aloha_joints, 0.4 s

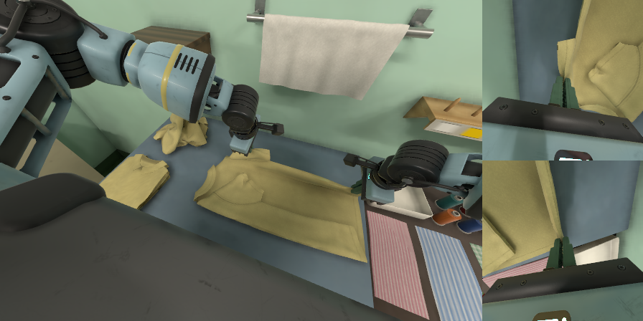R joints 128 44 -120 109 -104 60 -21, 532 -228 64, 27 0 -96, 96 1 27, 4. L joints 136 29 -120 110 79 -61 -10, 533 127 119, 35 -1 -94, -94 6 -35, 3. Torso joints 413. Base. Head 20 52. Camera 181 26 513, 58 21 -78, 35 -94 0
[2.369, 0.514, -2.091, 1.912, 1.371, -1.069, -0.176, 0.03, 2.240, 0.762, -2.101, 1.896, -1.815, 1.052, -0.368, 0.03, 0.413, 0.000, 0.000, 0.000, 0.352, 0.901]

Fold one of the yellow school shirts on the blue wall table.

[2.363, 0.548, -2.109, 2.155, 1.117, -1.137, 0.250, 0.00, 2.223, 0.824, -2.141, 2.073, -2.099, 1.042, -0.141, 0.02, 0.418, 0.000, 0.000, 0.000, 0.351, 0.898]
